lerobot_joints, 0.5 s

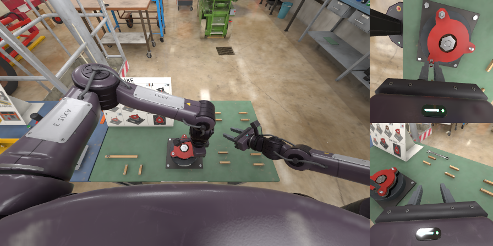R joints 75 86 -125 123 8 -6 -117, 433 -228 136, 64 50 -59, 61 -79 0, 46. L joints 87 1 -109 99 -72 -6 103, 343 -57 111, -1 1 -100, 99 11 0, 12. Torso joints 892. Base. Head 0 57. Camera 125 -5 709, 54 0 -84, 0 -100 0
{"right_j1.pos": 75.1, "right_j2.pos": 86.4, "right_j3.pos": -125.5, "right_j4.pos": 123.0, "right_j5.pos": 7.8, "right_j6.pos": -6.3, "right_j7.pos": -117.4, "right_grip.pos": 42, "left_j1.pos": 86.5, "left_j2.pos": 1.4, "left_j3.pos": -109.0, "left_j4.pos": 98.5, "left_j5.pos": -71.7, "left_j6.pos": -6.0, "left_j7.pos": 102.9, "left_grip.pos": 11, "t1.pos": 891.9, "forward.pos": 0.0, "left.pos": 0.0, "turn_left.pos": 0.0, "pan.pos": -0.1, "tilt.pos": 57.2}

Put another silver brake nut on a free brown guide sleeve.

{"right_j1.pos": 75.1, "right_j2.pos": 86.4, "right_j3.pos": -125.5, "right_j4.pos": 123.0, "right_j5.pos": 7.8, "right_j6.pos": -6.2, "right_j7.pos": -117.4, "right_grip.pos": 42, "left_j1.pos": 86.1, "left_j2.pos": 1.4, "left_j3.pos": -109.3, "left_j4.pos": 98.3, "left_j5.pos": -71.3, "left_j6.pos": -6.6, "left_j7.pos": 102.7, "left_grip.pos": 0, "t1.pos": 891.9, "forward.pos": -0.2, "left.pos": 0.1, "turn_left.pos": 0.0, "pan.pos": -0.1, "tilt.pos": 57.2}
